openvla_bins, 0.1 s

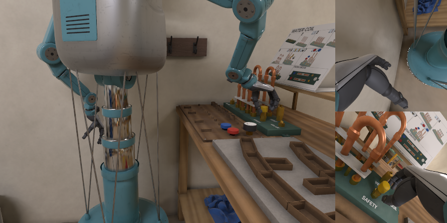R 410 -12 981, 23 93 27, 97 -26 5, 31, tips 15 24 125, 21 71 125, 4 68 124. L -397 149 1243, -28 94 -22, -44 -32 -84, 96, tips 15 12 123, 21 -106 124, 4 -106 125. Base. Camera 1078, 0 -97 -25

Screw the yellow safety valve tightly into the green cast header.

127 126 135 128 128 128 81 128 128 128 128 129 128 128 128 128 128 128 128 128 128 128 255 128 128 128 128 128 128 128 128 128 128 128 128
